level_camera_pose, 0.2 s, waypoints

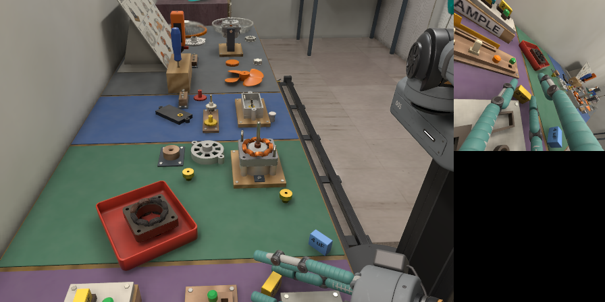R 61 451 332, -78 31 55, -26 -95 18, 55. Base. Camera 489, 0 56 83, 100 1 0
R515613333422531555474405518055 B500500500

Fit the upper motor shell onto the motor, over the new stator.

R515610333423532555474405518055
